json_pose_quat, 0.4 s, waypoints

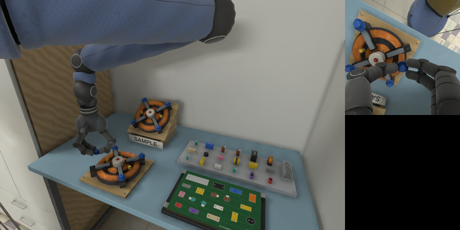R 471 -96 98, 1 1 -100, -52 85 0, 17, tips 0 -22 159, 15 17 160, -15 18 160. Base. Camera 87 -697 583, 76 48 -44, 54 -84 1
{"arm": {"position": [0.471, -0.096, 0.098], "rotation": [0.006, -0.272, 0.962, 0.002], "gripper": 0.017, "thumb": [0.000, -0.022, 0.159], "index": [0.015, 0.017, 0.160], "middle": [-0.015, 0.018, 0.160]}, "base": [0.000, 0.000, 0.000]}

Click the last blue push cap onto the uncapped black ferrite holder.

{"arm": {"position": [0.432, -0.107, 0.074], "rotation": [0.002, -0.275, 0.961, 0.002], "gripper": 0.002, "thumb": [0.000, -0.015, 0.155], "index": [0.015, 0.012, 0.158], "middle": [-0.015, 0.012, 0.158]}}
